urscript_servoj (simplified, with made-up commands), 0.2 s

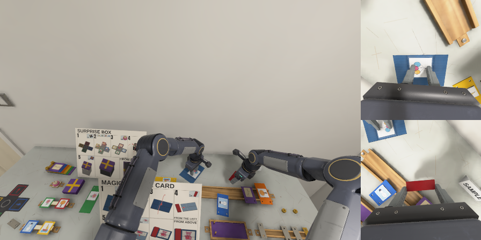R joints 20 55 19 86 -38 38 -36, 565 -202 75, 14 20 -97, 82 -57 0, 74. L joints -9 78 8 58 -34 53 -89, 596 34 14, 0 -1 -100, -83 55 0, 30. Torso joints 590. Base. Camera 59 15 818, 78 15 -61, 19 -98 0
right: servoj([0.3408, 0.9522, 0.3343, 1.4966, -0.6658, 0.6603, -0.6367])
right: rq_move(83)
left: servoj([-0.1558, 1.3603, 0.1339, 1.0207, -0.6016, 0.9225, -1.5607])
left: rq_move(185)
set_torso([0.590])
set_base([0.000, 0.000, 0.0000])

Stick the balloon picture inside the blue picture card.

right: rq_move(92)
left: servoj([-0.1551, 1.3493, 0.1364, 1.0280, -0.6015, 0.9287, -1.5688])
set_base([0.000, 0.000, 0.0001])
